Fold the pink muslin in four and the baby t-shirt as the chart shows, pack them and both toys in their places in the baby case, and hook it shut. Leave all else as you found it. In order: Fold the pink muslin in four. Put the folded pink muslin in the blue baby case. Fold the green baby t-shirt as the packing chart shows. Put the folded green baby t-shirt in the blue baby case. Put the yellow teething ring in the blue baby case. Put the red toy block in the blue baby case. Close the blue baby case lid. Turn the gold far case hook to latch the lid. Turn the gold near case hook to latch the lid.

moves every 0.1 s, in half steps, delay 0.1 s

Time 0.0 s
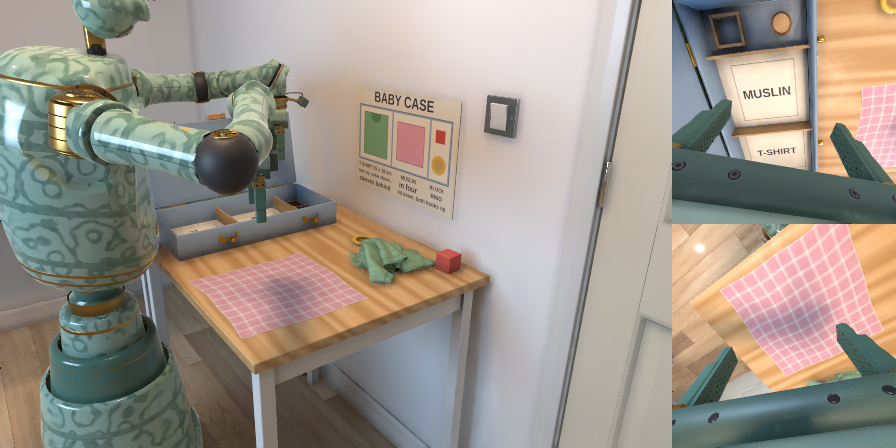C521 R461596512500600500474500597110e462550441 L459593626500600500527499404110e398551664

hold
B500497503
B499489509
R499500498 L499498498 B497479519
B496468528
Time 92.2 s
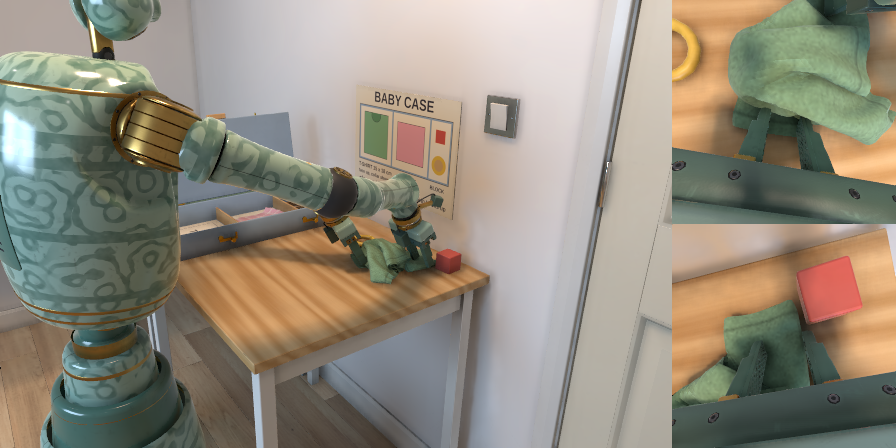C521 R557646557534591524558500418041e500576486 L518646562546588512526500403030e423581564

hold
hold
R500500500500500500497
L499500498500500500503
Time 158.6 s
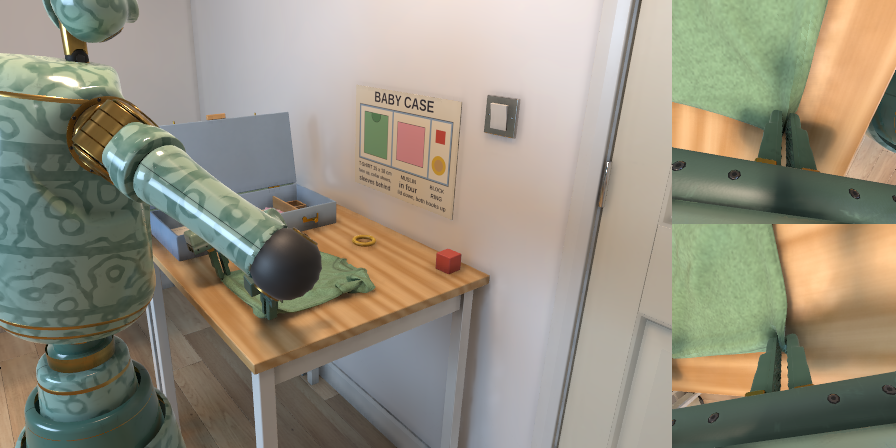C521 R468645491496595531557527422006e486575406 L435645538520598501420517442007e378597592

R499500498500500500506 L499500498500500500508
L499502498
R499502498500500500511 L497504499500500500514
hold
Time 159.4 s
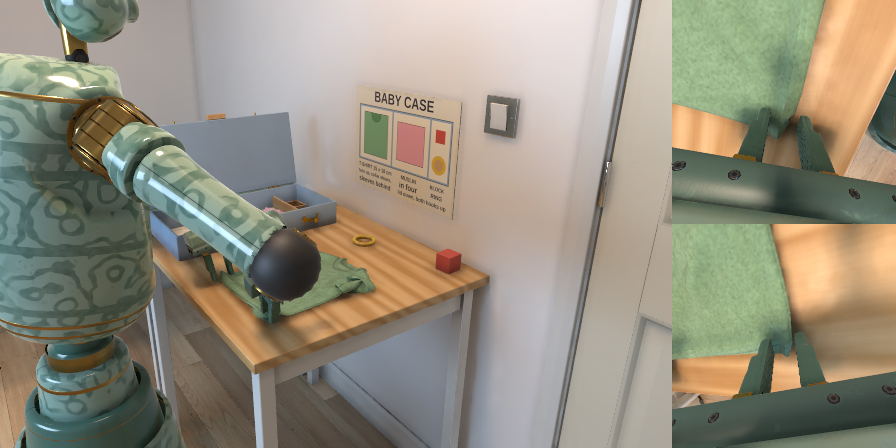C521 R468645490496595530557528422024e486575406 L435645537520598501420517442030e378597592

R505478492500500500504 L492478501502500499504
R510470486 L487468500
R511464483 L485464501
R510462486 L486462503
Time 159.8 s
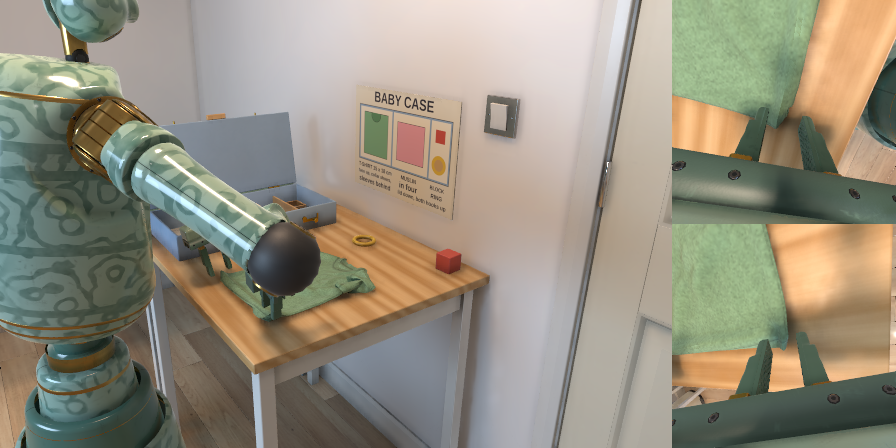C521 R470640488496595531557528422028e486570402 L433640537521598502420518442034e379595594

R512464487498500501503 L488464507498498501503
R519464489 L489468510496492501500
R530466494496498501500 L490470512496484501500
R536466500492498501500 L490470514495474504500
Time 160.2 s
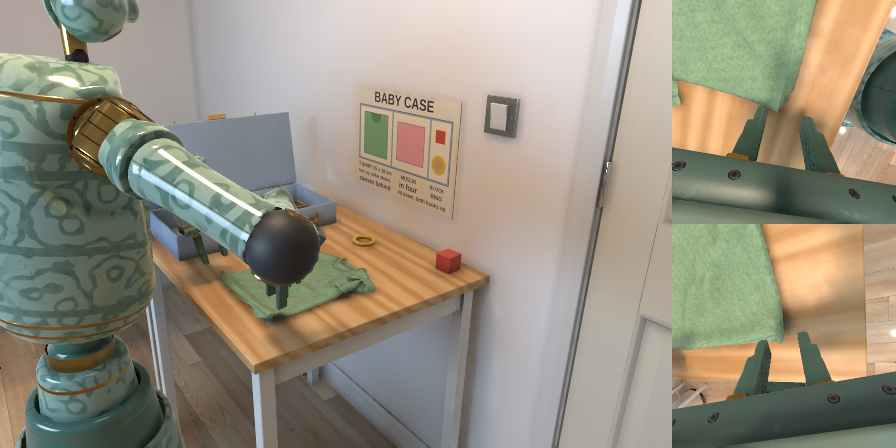C521 R474632486495595529557527422031e486565400 L430633539520598501424516437037e379591597

R542466504490500502503 L491470516492470503500
R543470508490500502500 L489472517492468503500
R539476507492500501500 L490478512492472503503
R527480505494500500500 L493484509494478502500
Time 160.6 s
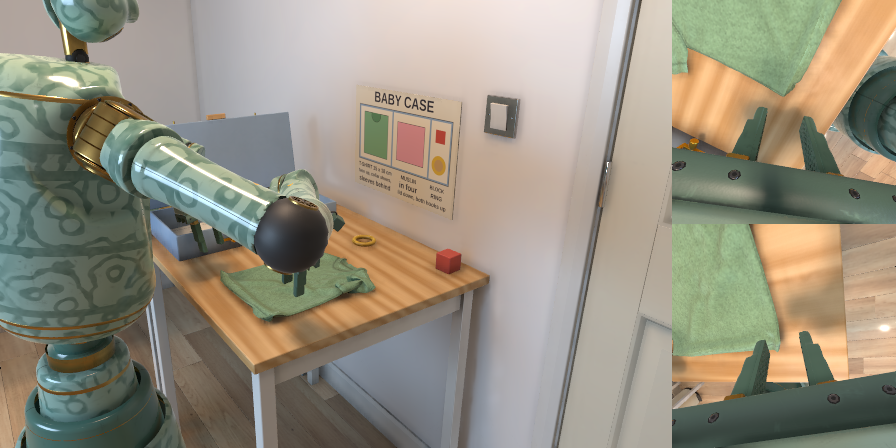C521 R483626487494597523557522421034e489563403 L428627542518598500439511422040e378586601

R516488503 L496490506496486501500
R507494502498500501500
R500498500498500501503
hold
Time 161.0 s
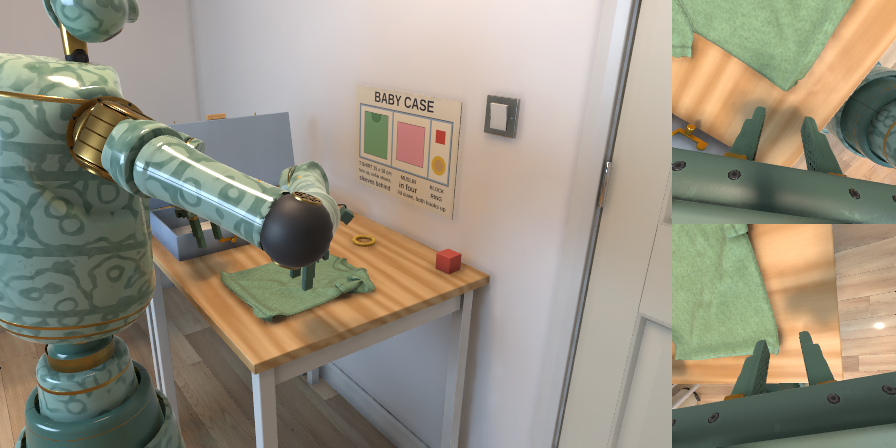C521 R485624488493598521557521420037e490563405 L428626543518598499444510418040e378585602

hold
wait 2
R502500506500500500495 L502500499500498500500
R506502511500500500492 L502500499501494502500
R510502522497500499500 L504500499499490503500e509504495
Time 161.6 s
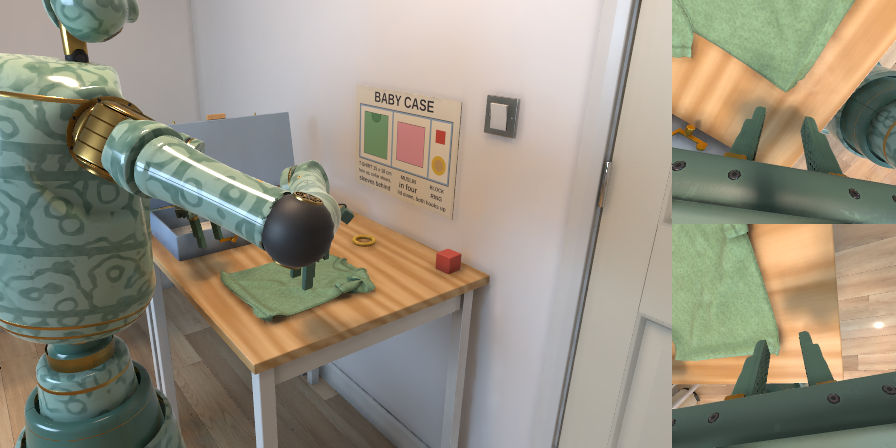C521 R485624488493598521556521420029e490563405 L428626543518598499444509417040e378585602

R513500531496500499497e519504540 L508500497499484503500
R517500541496500499500 L509500497497480503500
R521500548495500498496 L511500496497476503500
R523502553493498498500 L511502494495474504500
